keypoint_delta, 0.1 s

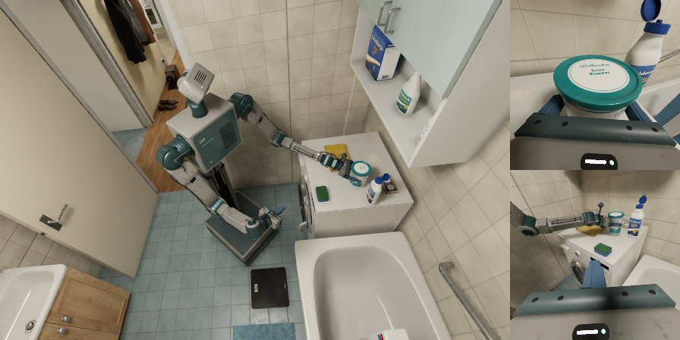R -13 1081 610, 65 35 68, 72 0 -69, 0. L 458 1211 874, 88 31 -36, -37 0 -93, 98. Camera 1305, -11 77 62, 99 14 0

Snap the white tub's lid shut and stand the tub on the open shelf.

R499500500497499504504499497 L498496502502498509496498490
